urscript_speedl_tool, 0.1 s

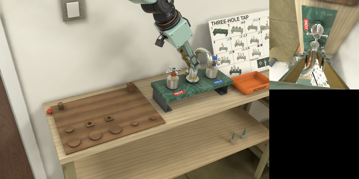R 244 556 987, 50 84 23, -42 0 91, 31. Camera 720, 0 57 82, 100 -1 0

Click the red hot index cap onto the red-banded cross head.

speedl(in_tool([0.001, 0.002, -0.019, 0.00, 0.00, 0.00]), a=5)
rq_move(210)
